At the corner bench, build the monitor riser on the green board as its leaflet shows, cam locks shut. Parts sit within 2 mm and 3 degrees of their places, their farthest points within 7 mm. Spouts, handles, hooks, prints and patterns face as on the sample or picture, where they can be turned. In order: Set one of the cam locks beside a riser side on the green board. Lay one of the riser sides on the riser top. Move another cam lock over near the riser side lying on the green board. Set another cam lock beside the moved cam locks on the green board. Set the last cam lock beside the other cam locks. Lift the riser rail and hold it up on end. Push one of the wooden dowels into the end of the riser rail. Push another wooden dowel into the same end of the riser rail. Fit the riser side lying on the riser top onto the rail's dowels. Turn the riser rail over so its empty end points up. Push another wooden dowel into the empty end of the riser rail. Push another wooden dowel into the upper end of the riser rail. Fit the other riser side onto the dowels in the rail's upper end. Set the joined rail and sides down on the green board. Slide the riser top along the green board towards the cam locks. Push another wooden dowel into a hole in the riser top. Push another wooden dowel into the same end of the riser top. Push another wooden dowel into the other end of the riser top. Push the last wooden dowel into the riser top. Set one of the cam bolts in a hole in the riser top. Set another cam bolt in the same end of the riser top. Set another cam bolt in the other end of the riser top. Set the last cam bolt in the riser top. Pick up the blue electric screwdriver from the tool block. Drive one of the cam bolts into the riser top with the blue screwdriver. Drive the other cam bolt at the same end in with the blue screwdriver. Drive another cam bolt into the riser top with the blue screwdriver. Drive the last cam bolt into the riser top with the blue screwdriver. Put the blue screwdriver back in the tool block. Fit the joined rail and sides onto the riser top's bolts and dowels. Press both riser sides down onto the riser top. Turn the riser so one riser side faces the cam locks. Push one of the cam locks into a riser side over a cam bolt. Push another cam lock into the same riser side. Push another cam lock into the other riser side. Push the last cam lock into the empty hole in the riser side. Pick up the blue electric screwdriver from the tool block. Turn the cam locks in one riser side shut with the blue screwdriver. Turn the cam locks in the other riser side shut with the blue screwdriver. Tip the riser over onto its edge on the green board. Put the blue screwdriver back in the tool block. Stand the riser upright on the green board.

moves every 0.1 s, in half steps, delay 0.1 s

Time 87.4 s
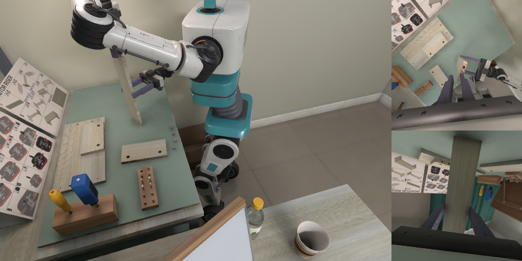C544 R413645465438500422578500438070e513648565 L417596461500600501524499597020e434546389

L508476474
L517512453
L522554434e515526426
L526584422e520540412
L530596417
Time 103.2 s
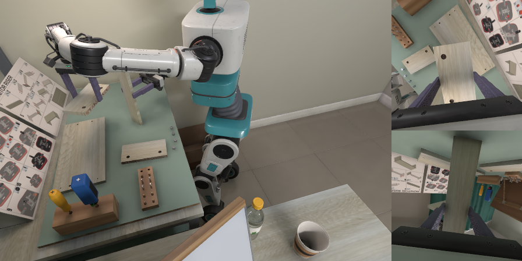C544 R413645465438500422578500438070e514648565 L381630440499600499402499521100e430561382

L533376518500542500500e514452513
L532380516500538500500e515454517
L531388514500534500500e515456521
L522416510500526500500e511468519
L513448506500518500500e505480513
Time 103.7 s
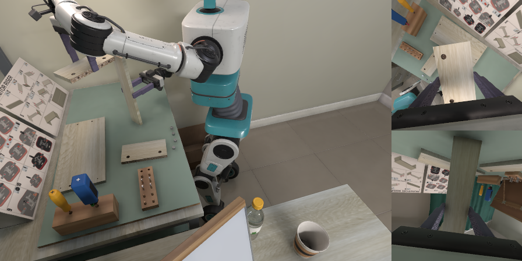C544 R413645465438500422578500438070e513648566 L391597444500600500417500556100e434548386

L504478502
hold
L500500500
hold
L501500502
L508500509
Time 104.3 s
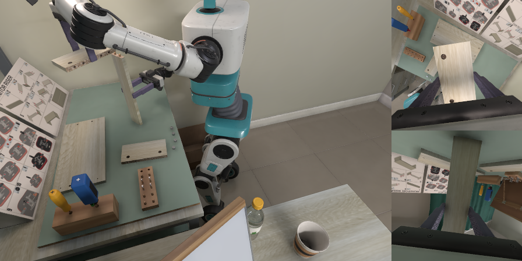C544 R413645465438500422578500438070e513648566 L393590445500600500422500562100e435545387

L517500520
L529502538
L543504554
L550506561
L552506565e500484535
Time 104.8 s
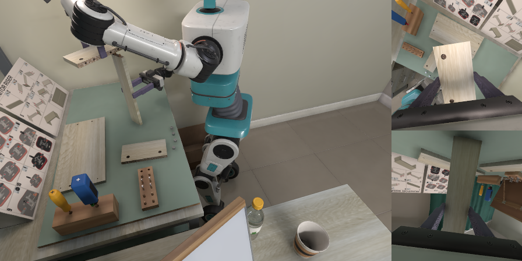C544 R413645465438500422578500438070e513648566 L400591455499600500422500562100e435544390

L550510561e501486534
L543512554e499492531
L527514535
L516514519
L506510506
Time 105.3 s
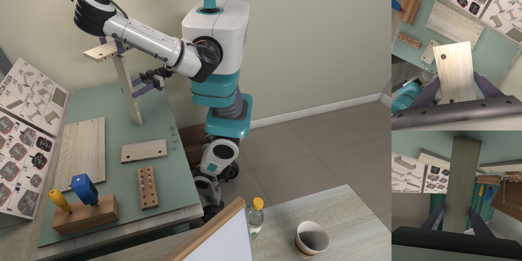C544 R413645465438500422578500438070e513648566 L411594469499600500422500562100e434541398

L501502502
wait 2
L500500500
hold
L500504500
L500506500
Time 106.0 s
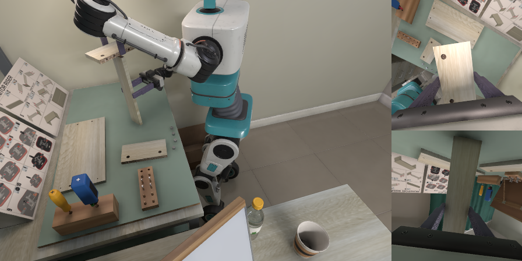C544 R413645465438500422578500438070e513648566 L412595469500600500422500562100e434542399

L499510498
L499512498
L500510500
L498510501
L498510501500500500500
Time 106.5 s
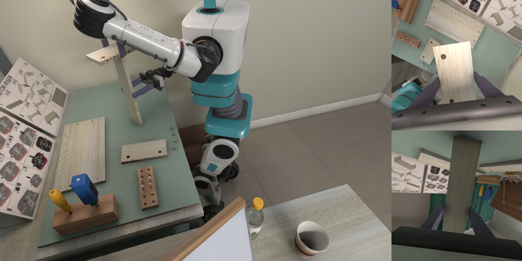C544 R413645465438500422578500438070e514648565 L412597469500600500422500562100e434543398

hold
hold
L500512500
L500518500
L499526498
L499532498
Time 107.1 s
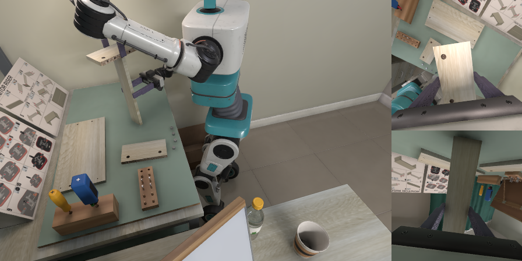C544 R413645465438500422578500438070e514648565 L412597469500600500422500563100e433543399

L497534499
L497536499
L499534498
L499534498
hold
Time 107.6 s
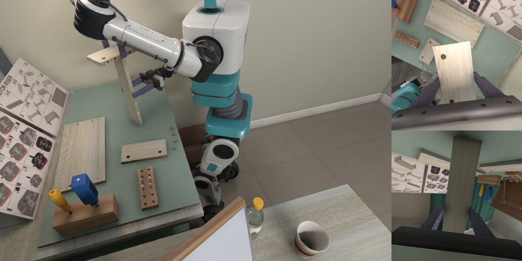C544 R413645465438499422578500438070e514648565 L412598469499600501422499563100e433544398

hold
L499526498499498498512
L499516498
L499510498
L499506498
hold
L500496500
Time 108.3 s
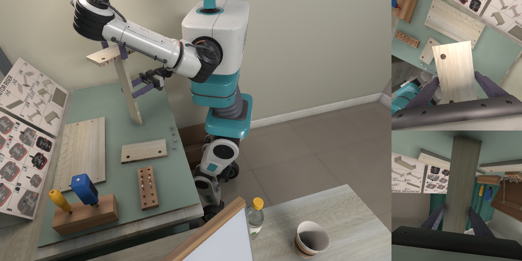C544 R413645465438500422578500438070e513648566 L412599469500600500422500562112e433544398

L500492500
L500486500
L500476500
L500468500500500500460
L500476500500500500460e509484507
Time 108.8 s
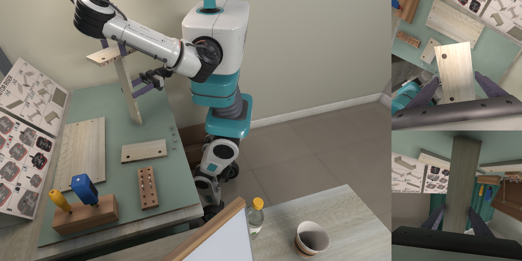C544 R413645465438500422578500438070e513648566 L412595469500600500422500562112e434543399

L500488500500500500460
L502496496
L504498495500500500460
L508500493500500500460
L509502492500500500460
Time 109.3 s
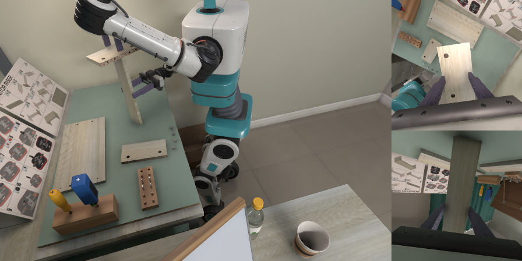C544 R413645465438500422578500438070e513648566 L412592469500600500422500562072e435541399

L509502492500500500460
L508500493500500500460
L504500495500500500473
hold
L502502499
